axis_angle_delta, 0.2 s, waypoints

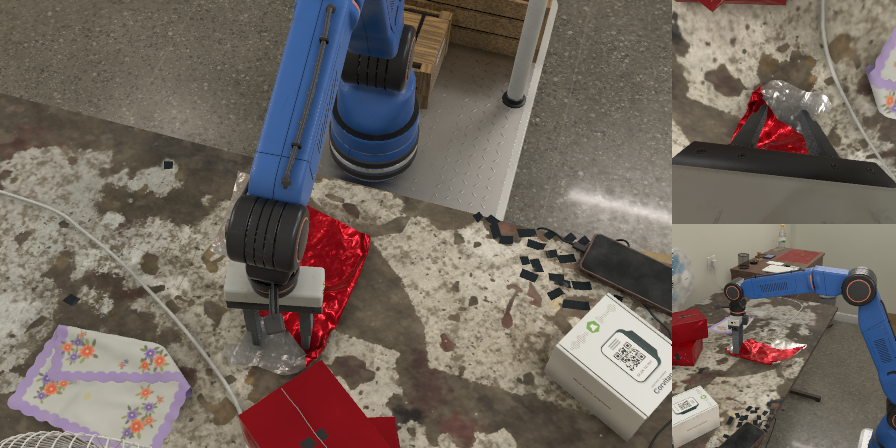R 1019 -9 753, 1 1 -100, 23 -97 -1, 61. Camera 1545 244 1914, -53 -17 -83, -30 95 0

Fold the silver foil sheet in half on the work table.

position: 0.1 0.4 -0.3; rotation: 0.03 0.06 -1.00 1.0; gripper: 7.2
